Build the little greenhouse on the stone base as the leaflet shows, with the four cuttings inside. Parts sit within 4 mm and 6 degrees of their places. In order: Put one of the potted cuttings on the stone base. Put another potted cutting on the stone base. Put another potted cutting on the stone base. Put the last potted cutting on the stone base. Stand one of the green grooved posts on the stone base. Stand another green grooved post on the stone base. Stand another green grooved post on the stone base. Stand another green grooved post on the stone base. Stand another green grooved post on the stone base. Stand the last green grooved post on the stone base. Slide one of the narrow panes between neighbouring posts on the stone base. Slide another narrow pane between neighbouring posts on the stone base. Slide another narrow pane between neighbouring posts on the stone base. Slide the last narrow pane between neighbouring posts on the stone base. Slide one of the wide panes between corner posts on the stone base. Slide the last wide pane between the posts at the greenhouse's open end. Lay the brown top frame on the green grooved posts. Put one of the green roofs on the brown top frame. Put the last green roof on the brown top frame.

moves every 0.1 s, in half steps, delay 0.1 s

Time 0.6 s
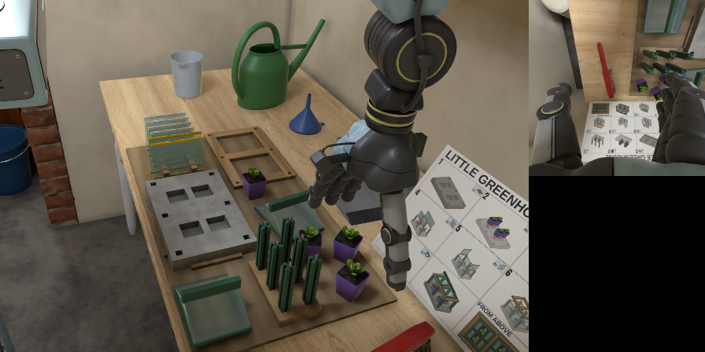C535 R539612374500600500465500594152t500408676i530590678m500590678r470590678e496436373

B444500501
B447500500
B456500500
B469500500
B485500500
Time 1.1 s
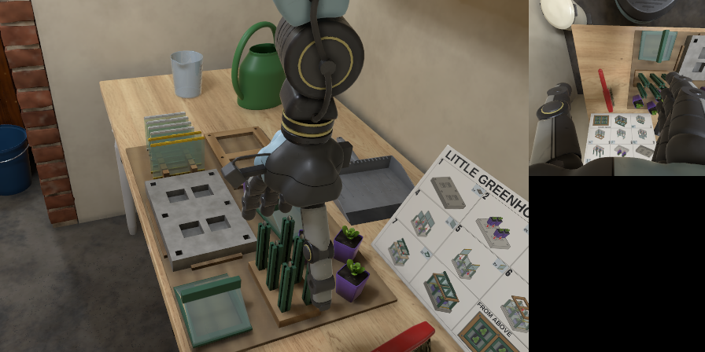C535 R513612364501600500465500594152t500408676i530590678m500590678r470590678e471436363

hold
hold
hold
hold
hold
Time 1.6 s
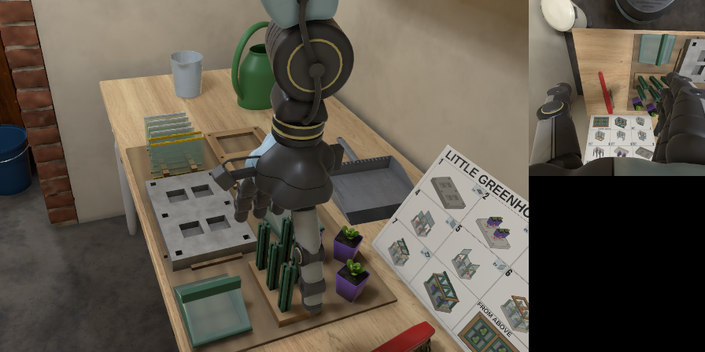C535 R512612364500600500465500594152t500408676i530590678m500590678r470590678e467436362

hold
hold
hold
hold
hold
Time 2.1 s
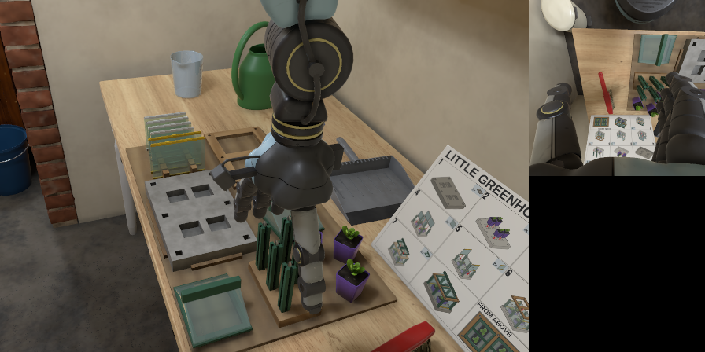C535 R512612364500600500465500594152t500408676i530590678m500590678r470590678e467436362

hold
R500498500e494502500
Re489504499
Re487504500
Re487504500
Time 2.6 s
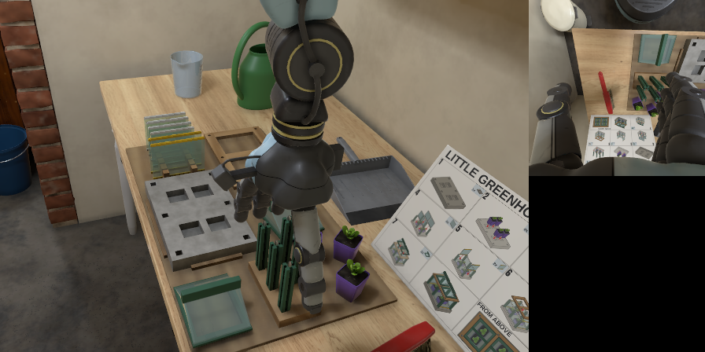C535 R512612364500600500465500594152t500408676i530590678m500590678r470590678e466436362

Re485506499
Re482508498
Re480508498
Re478508499
Re478510499
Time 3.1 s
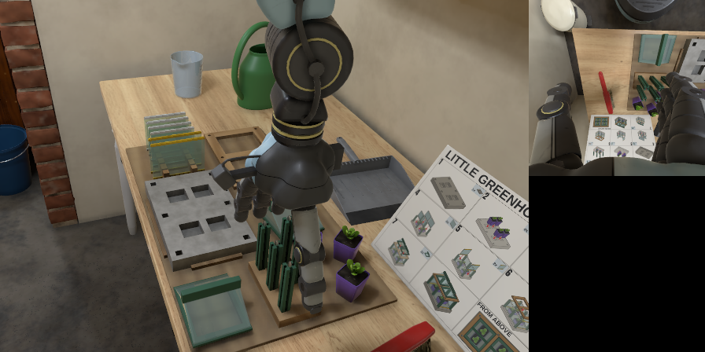C535 R512612364500600500465500594152t500408676i530590678m500590678r470590678e462438362

Re477512500
Re473514501
Re470516500
Re470516500
Re470516500
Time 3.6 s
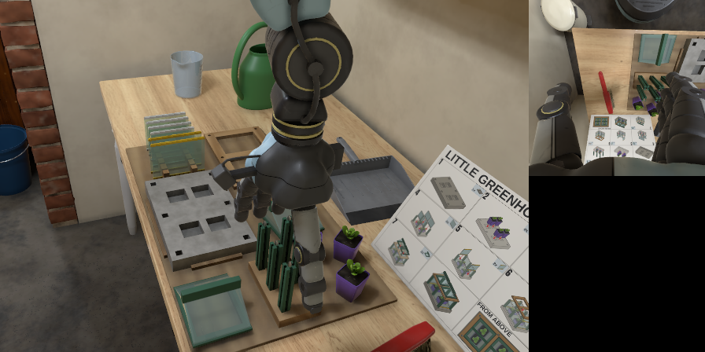C535 R512612364500600500465500594152t500408676i530590678m500590678r470590678e455441362

Re470518500
Re468520500
Re469520502
Re469520502
Re469520502
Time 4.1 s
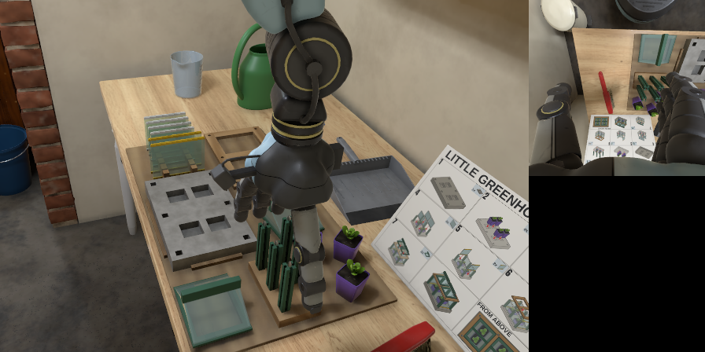C535 R512612364501600500465500594152t500408676i530590678m500590678r470590678e447446362

Re469522502
Re469524502
Re469524502
Re470524504
R500500500e472526503
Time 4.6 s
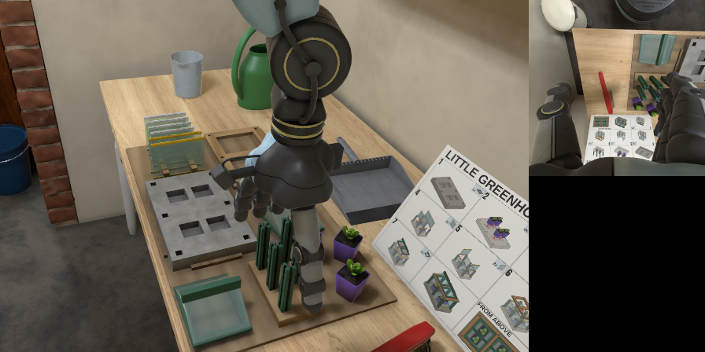C535 R512612364500600500465500594152t500408676i530590678m500590678r470590678e439452363

Re472526503
Re472526503
Re472528503
Re472530505
Re472530505
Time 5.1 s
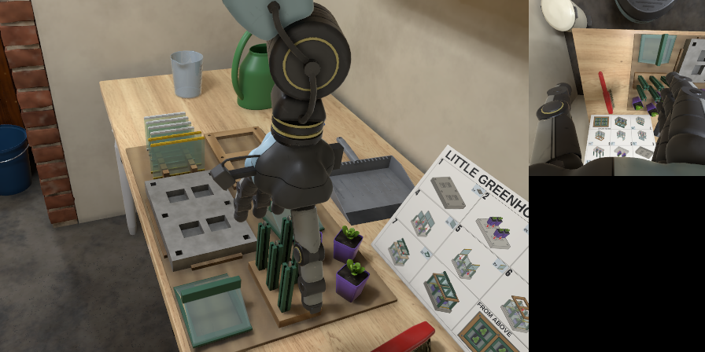C535 R512612364500600500465500594152t500408676i530590678m500590678r470590678e431459364

Re474530505
Re476528504
R500502500e480526505
Re484522503
Re488518502
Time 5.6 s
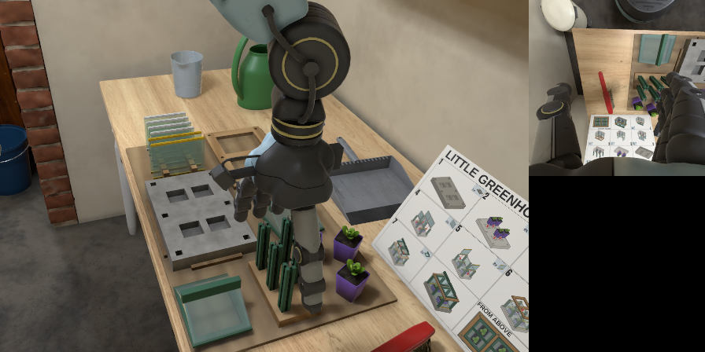C535 R512612364500600500465500594152t500408676i530590678m500590678r470590678e424466365

Re490516501
Re492514501
hold
Re494508502
R500502500
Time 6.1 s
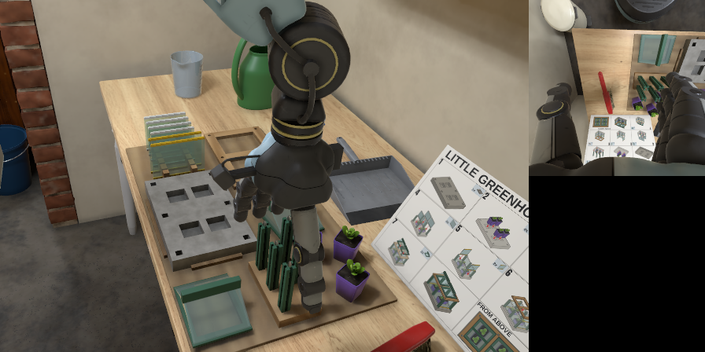C535 R512612364500600500465500594152t500408676i530590678m500590678r470590678e421470365

hold
hold
hold
R507504508500498500500t500501500i500499500m500499500r500499500
R517508519500496500500t500505500i500495500m500495500r500495500
R535520539500492500500t500508500i500492500m500492500r500492500
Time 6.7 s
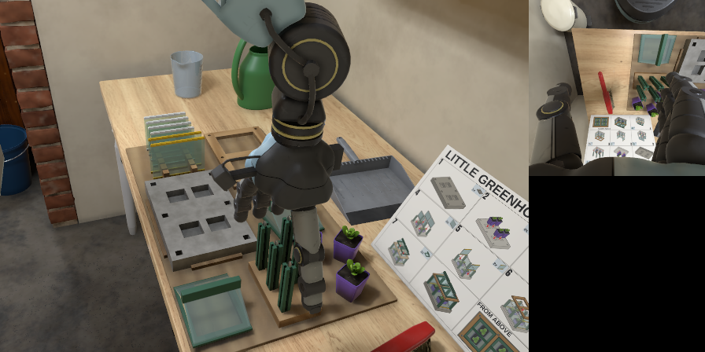C535 R512612365500600500465500594152t500408676i530590678m500590678r470590678e421471366

R549532555500490500500t500510500i500490500m500490500r500490500
R559542566500488500500t500510499i500490499m500490499r500490499
R562546569500486500500t500509499i500490499m500490499r500490499
R563550571500486500500t500507500i500490500m500490500r500490500
R563552571499484498500t500506500i500490500m500490500r500490500
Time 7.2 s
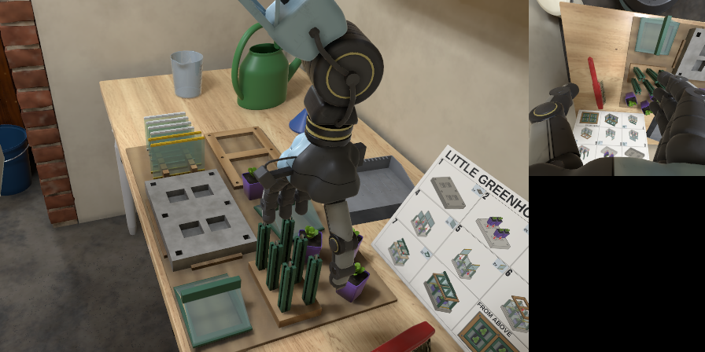C535 R525621379499600500456500590129t500422676i530574678m500574678r470574678e436478368

R560554570501484497500t500507500i500489500m500489500r500489500
R560554568501486497500t500507500i500489500m500489500r500489500
R558558564501486497500t500508499i500489500m500489500r500489500
R558562564499486498500t500509499i500495500m500495500r500495500
R555566561499486498500t500509500i500495500m500495500r500495500
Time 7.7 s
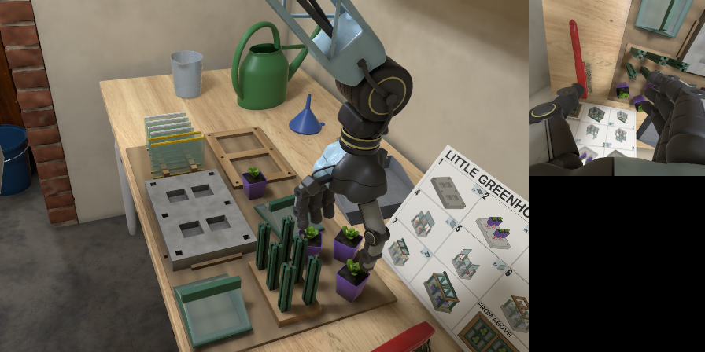C535 R541635397499600500444500583103t500432676i530558678m500558678r470558678e455492374

R553570560501486497500t500510500
R549576555501486497500t500499500i500498500m500498500r500498500
R545580550501486497500t500503500i500496500m500496500r500496500
R535584541501486497500t500501500i500499500m500499500r500499500
R524580526499488498500t500505500
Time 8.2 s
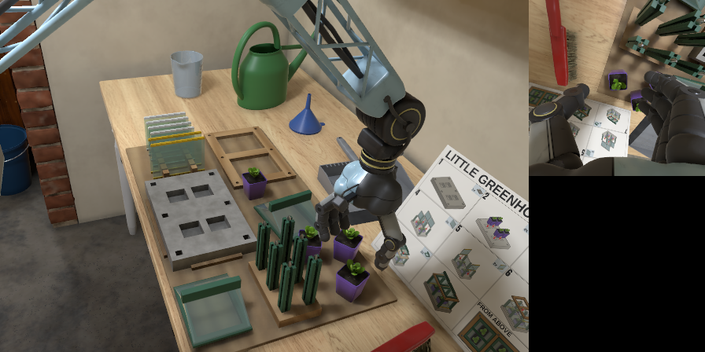C535 R554654413499600500434500575090t500439676i530553678m500553678r470553678e473510382

R513562513499492498500t500505500i500499500m500499500r500499500
R506540504501494497500t500501500i500501500m500501500r500501500
R500518500t500501500
Rt500501500
hold
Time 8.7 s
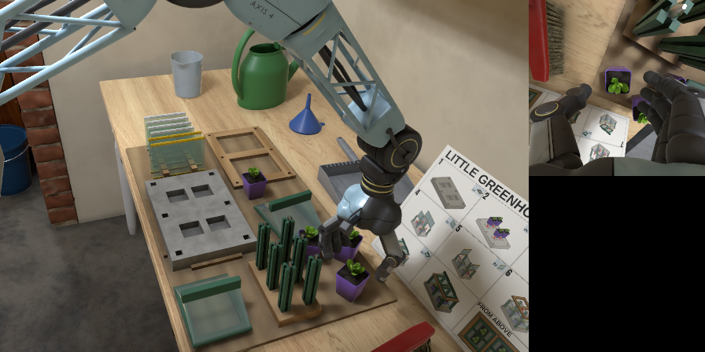C535 R558669417500600500429500570085t500444676i530552678m500552678r470552678e480520384

hold
R499512498t500501500i500498500m500498500r500498500
R500526500t500505500i500495500m500495500r500495500
R498544501t500508500i500491500m500491500r500491500
R498552501t500511500i500489500m500489500r500489500
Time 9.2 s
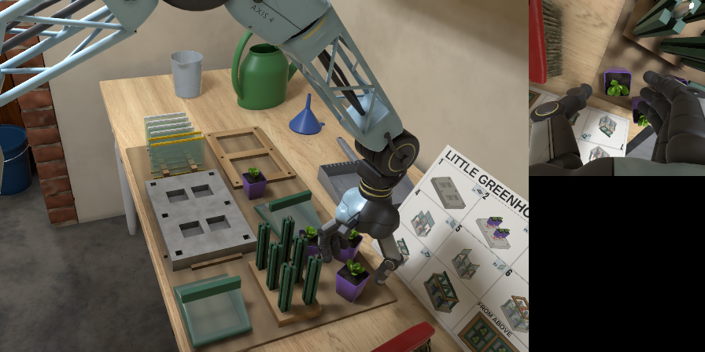C535 R558671417500600500429500570082t500445676i530551678m500551678r470551678e481522384

R498546501t500512500i500489500m500489500r500489500
R498534501t500512500i500489500m500489500r500489500
R498516501t500511500i500495500m500495500r500495500
R498506501t500505500i500495500m500495500r500495500
Rt500501500i500499500m500499500r500499500
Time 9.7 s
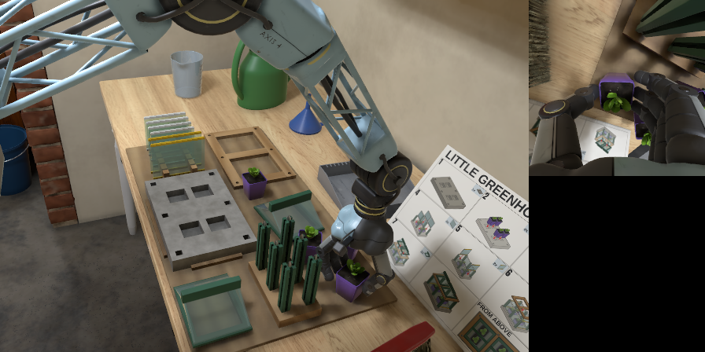C535 R557681417500600500429500570052t500461676i530536678m500536678r470536678e484528385

Rt500503499i500498500m500498500r500498500
Rt500508498i500496499m500496499r500496499
Rt500512497i500494499m500494499r500494499
hold
Rt500510498i500495499m500490498r500495499
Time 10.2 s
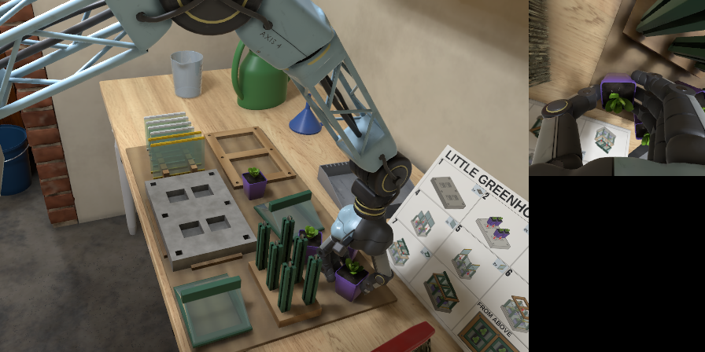C535 R557681417500600500429500570047t500465675i530531677m500536678r470531677e484528385

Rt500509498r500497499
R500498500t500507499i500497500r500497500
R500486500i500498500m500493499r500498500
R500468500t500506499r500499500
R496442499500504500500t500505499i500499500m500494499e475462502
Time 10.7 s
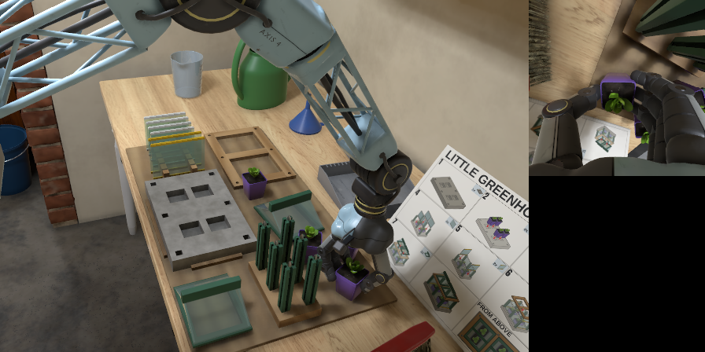C535 R557680417500600500429500570047t500465676i530531678m500535678r470530678e484527385

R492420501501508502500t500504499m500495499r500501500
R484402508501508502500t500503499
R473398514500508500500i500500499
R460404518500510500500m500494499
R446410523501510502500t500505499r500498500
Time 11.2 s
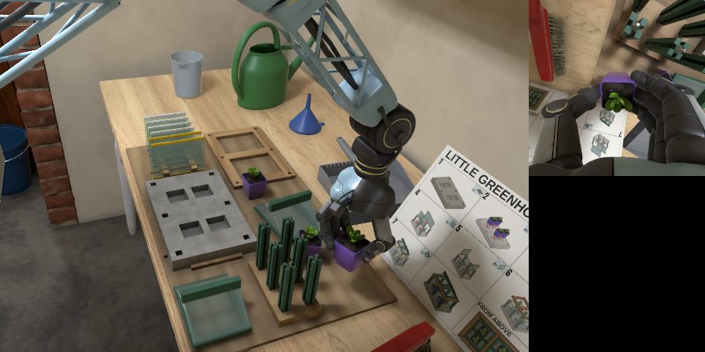C535 R553657419501600500433500575048t500464676i530531677m500535678r470532678e474513385

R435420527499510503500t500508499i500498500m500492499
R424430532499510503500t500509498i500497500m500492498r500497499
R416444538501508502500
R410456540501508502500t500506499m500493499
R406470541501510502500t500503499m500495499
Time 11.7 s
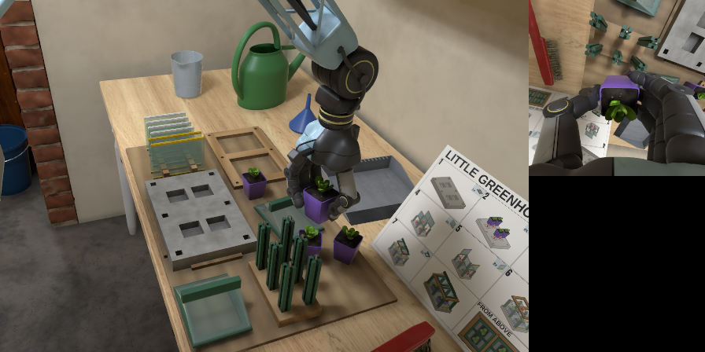C535 R534639427500600501440500580043t500467675i530529677m500534678r470529677e457494387

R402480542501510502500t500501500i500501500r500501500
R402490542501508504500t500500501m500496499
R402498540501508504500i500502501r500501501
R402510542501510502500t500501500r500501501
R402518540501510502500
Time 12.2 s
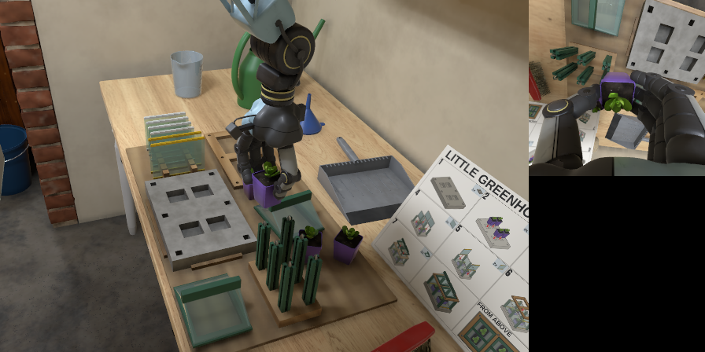C535 R508636438500600501447499585048t500464677i530531678m500535678r470531678e442483392

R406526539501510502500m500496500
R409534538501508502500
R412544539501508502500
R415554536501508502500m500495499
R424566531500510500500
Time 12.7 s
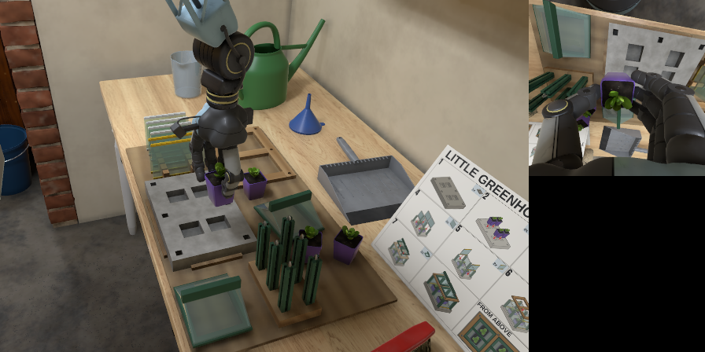C535 R483645448499600502455498589049t500463677i530532678m500535679r470532678e435481401

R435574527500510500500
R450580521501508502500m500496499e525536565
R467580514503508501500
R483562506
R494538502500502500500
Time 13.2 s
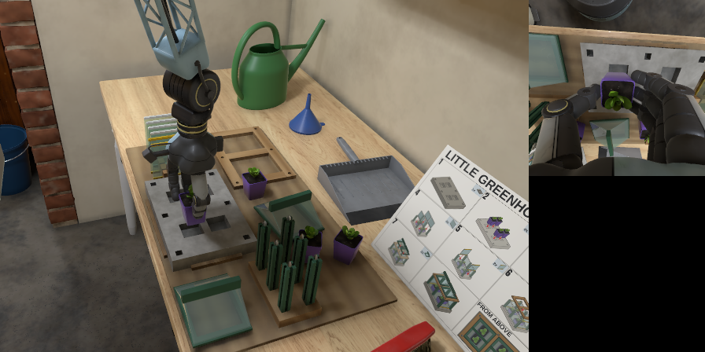C535 R469665454499600502462497593049t500463677i530532678m500535679r470531678e439488417

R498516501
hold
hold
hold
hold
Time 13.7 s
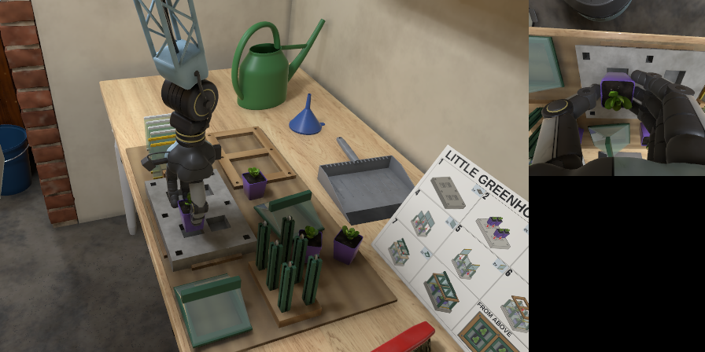C535 R469669454499600502463498593049t500463677i530532678m500535679r470531678e442492420

R500510500
R499522503
R499532503
R501534502
R500530500
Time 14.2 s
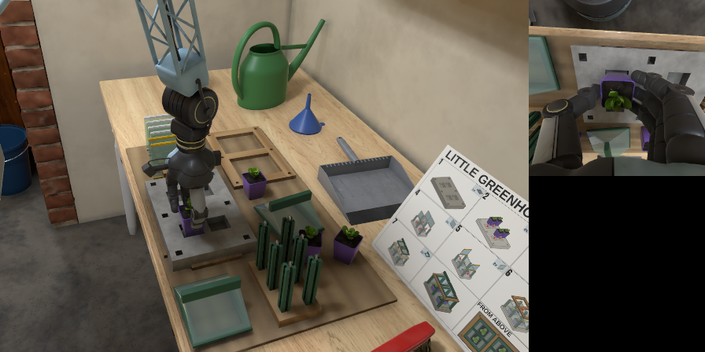C535 R469674454498600502463498593049t500463677i530532678m500535679r470531678e444495423

R499522498
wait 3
Rt500501500m500498500
Rt500499500m500499500
R500498500i500501500m500501500r500501500
Rt500499500
R500488500t500499500i500502500m500501500r500502500
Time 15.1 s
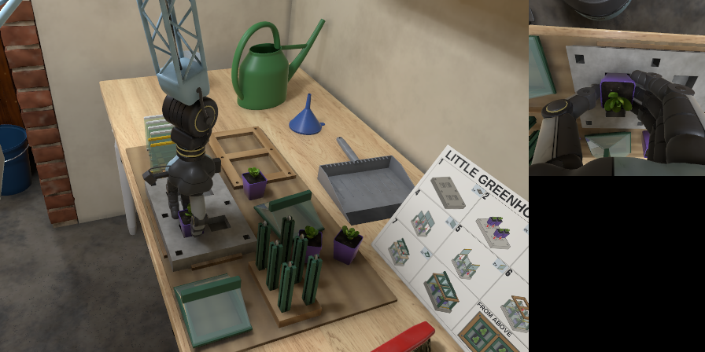C535 R469678454499600502463498593050t500462677i530532678m500536679r470531678e447498425

R500474500t500498500i500502500m500502500r500502500
R500454500t500494500i500506500m500505500r500506500
R504442505t500491500i500510500m500508500r500509500
R519442523t500490500i500512500m500510500r500512500
R535452545500498500500t500490500i500512500m500510500r500512500
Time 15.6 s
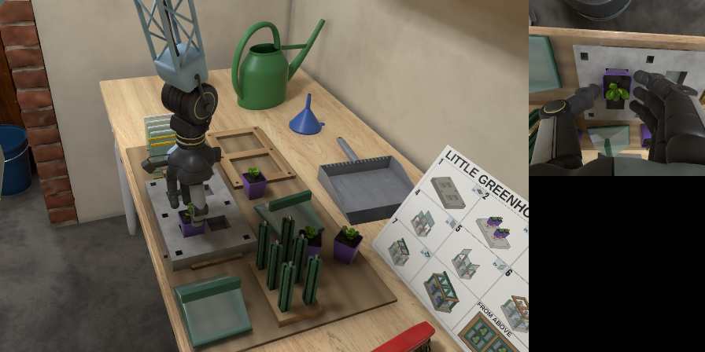C535 R469669455499600502463498593060t500457677i530538678m500541679r470537678e442492420

R549468563498496501500t500490499i500511500m500510499r500512500
R558480575t500493499
R560488583500498500500m500503500
R560494583500498500500
R562500582499496498500
